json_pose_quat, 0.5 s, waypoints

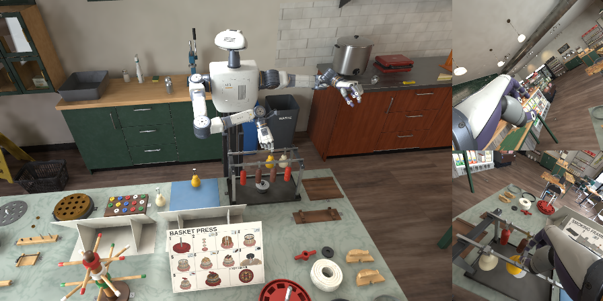R 420 170 306, -1 26 -97, 100 3 0, 3, tips 16 34 124, 16 58 125, 6 45 63, -10 43 56, -22 42 51. L 498 540 619, 72 26 -64, -60 -22 -77, 17, tips 15 -24 124, 15 -69 126, 7 -43 74, -10 -40 66, -22 -39 60. Base. Camera 1625 -167 1274, -78 5 -62, 9 100 -3
{"right": {"position": [0.420, 0.170, 0.306], "rotation": [0.094, -0.691, -0.711, -0.090], "gripper": 0.003, "thumb": [0.016, 0.034, 0.124], "index": [0.016, 0.058, 0.125], "middle": [0.006, 0.045, 0.063], "ring": [-0.010, 0.043, 0.056], "little": [-0.022, 0.042, 0.051]}, "left": {"position": [0.498, 0.540, 0.619], "rotation": [0.345, -0.743, 0.519, -0.244], "gripper": 0.017, "thumb": [0.015, -0.024, 0.124], "index": [0.015, -0.069, 0.126], "middle": [0.007, -0.043, 0.074], "ring": [-0.010, -0.040, 0.066], "little": [-0.022, -0.039, 0.060]}, "base": [0.000, 0.000, 0.000]}

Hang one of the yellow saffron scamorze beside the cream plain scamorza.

{"right": {"position": [0.397, 0.170, 0.305], "rotation": [0.085, -0.693, -0.709, -0.099], "gripper": 0.000, "thumb": [0.018, 0.047, 0.119], "index": [0.018, 0.045, 0.120], "ring": [-0.010, 0.043, 0.055], "little": [-0.021, 0.041, 0.051]}, "left": {"index": [0.016, -0.070, 0.126], "middle": [0.006, -0.043, 0.074], "little": [-0.021, -0.039, 0.059]}}
